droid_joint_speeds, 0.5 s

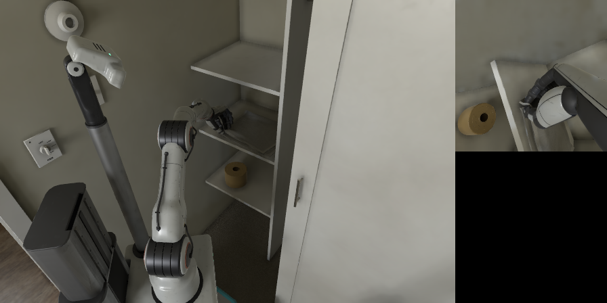R joints -78 43 73 -52 28 20, 303 792 876, 40 5 -91, 18 98 13, 4, tips 22 58 174, 29 81 176, 5 85 176, -18 83 173, -39 85 155. Torso joints 424. Camera 206 -502 1798, 7 77 -64, 99 -13 -4

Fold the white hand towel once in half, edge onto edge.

[0.00, 0.04, -0.06, 0.03, 0.02, -0.04, 0.92, -0.002, -0.016, 0.007, 0.000, 0.004, 0.002, 0.000, 0.000, 0.002, 0.000, -0.004, 0.000, 0.000, -0.004, 0.000, 0.000]
